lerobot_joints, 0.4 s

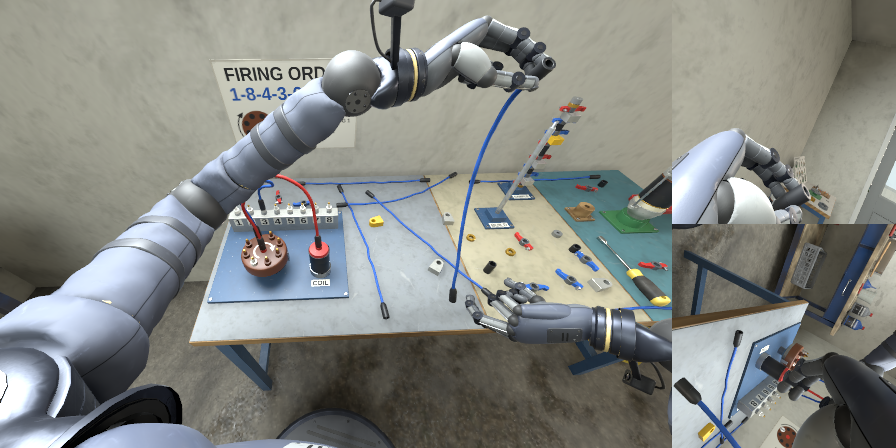R joints -8 38 14 129 93 -77 -134, 418 -209 195, 80 44 -40, -56 79 -25, 65, tips 15 7 124, 24 87 125, 7 87 125, -10 40 66, -22 39 60. L joints 71 19 -49 103 63 -33 72, 526 -128 530, -13 -96 -24, -87 22 -44, 11, tips 14 -33 124, 23 -59 126, 6 -59 125, -10 -42 56, -22 -41 51. Torso joints 709. Base. Camera 127 19 639, 65 16 -74, 24 -97 0
{"right_j1.pos": -8.3, "right_j2.pos": 37.8, "right_j3.pos": 14.1, "right_j4.pos": 128.6, "right_j5.pos": 93.1, "right_j6.pos": -77.5, "right_j7.pos": -134.1, "right_grip.pos": 68, "right_thumb_x.pos": 14.8, "right_thumb_y.pos": 6.6, "right_thumb_z.pos": 124.4, "right_index_x.pos": 23.6, "right_index_y.pos": 86.8, "right_index_z.pos": 125.4, "right_middle_x.pos": 6.6, "right_middle_y.pos": 87.1, "right_middle_z.pos": 125.1, "right_ring_x.pos": -10.0, "right_ring_y.pos": 40.4, "right_ring_z.pos": 66.3, "right_little_x.pos": -21.6, "right_little_y.pos": 39.4, "right_little_z.pos": 59.8, "left_j1.pos": 70.9, "left_j2.pos": 19.4, "left_j3.pos": -49.2, "left_j4.pos": 102.9, "left_j5.pos": 62.8, "left_j6.pos": -32.6, "left_j7.pos": 71.7, "left_grip.pos": 11, "left_thumb_x.pos": 14.3, "left_thumb_y.pos": -33.1, "left_thumb_z.pos": 124.1, "left_index_x.pos": 23.2, "left_index_y.pos": -58.5, "left_index_z.pos": 125.7, "left_middle_x.pos": 5.7, "left_middle_y.pos": -59.4, "left_middle_z.pos": 125.0, "left_ring_x.pos": -10.4, "left_ring_y.pos": -42.1, "left_ring_z.pos": 56.1, "left_little_x.pos": -21.9, "left_little_y.pos": -41.5, "left_little_z.pos": 51.3, "t1.pos": 708.8, "forward.pos": 0.0, "left.pos": 0.0, "turn_left.pos": 0.0}

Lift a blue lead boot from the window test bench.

{"right_j1.pos": -7.8, "right_j2.pos": 36.7, "right_j3.pos": 11.0, "right_j4.pos": 129.6, "right_j5.pos": 90.1, "right_j6.pos": -76.0, "right_j7.pos": -132.9, "right_grip.pos": 68, "right_thumb_x.pos": 14.8, "right_thumb_y.pos": 6.4, "right_thumb_z.pos": 124.4, "right_index_x.pos": 23.6, "right_index_y.pos": 87.1, "right_index_z.pos": 125.2, "right_middle_x.pos": 6.5, "right_middle_y.pos": 87.3, "right_middle_z.pos": 125.1, "right_ring_x.pos": -10.1, "right_ring_y.pos": 40.4, "right_ring_z.pos": 65.7, "right_little_x.pos": -21.3, "right_little_y.pos": 39.4, "right_little_z.pos": 60.2, "left_j1.pos": 73.8, "left_j2.pos": 21.6, "left_j3.pos": -47.7, "left_j4.pos": 97.6, "left_j5.pos": 82.5, "left_j6.pos": -30.0, "left_j7.pos": 56.6, "left_grip.pos": 0, "left_thumb_x.pos": 17.0, "left_thumb_y.pos": -55.4, "left_thumb_z.pos": 115.6, "left_index_x.pos": 21.1, "left_index_y.pos": -45.4, "left_index_z.pos": 120.7, "left_middle_x.pos": 5.3, "left_middle_y.pos": -50.6, "left_middle_z.pos": 120.8, "left_ring_x.pos": -10.6, "left_ring_y.pos": -42.4, "left_ring_z.pos": 55.8, "left_little_x.pos": -21.2, "left_little_y.pos": -40.7, "left_little_z.pos": 52.0, "t1.pos": 708.8, "forward.pos": 0.0, "left.pos": 0.0, "turn_left.pos": 0.0}
